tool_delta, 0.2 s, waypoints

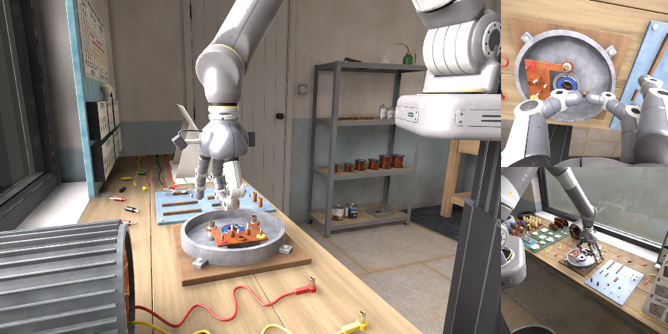R -52 219 611, 0 100 0, -39 0 92, 4, tips 0 -15 159, 30 101 173, 0 12 160, -30 101 174. Base. Camera 286, 0 22 98, 100 0 0

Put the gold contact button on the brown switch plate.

R501441491500500506496t500504498i500501500m500494497r500500499 B500500500
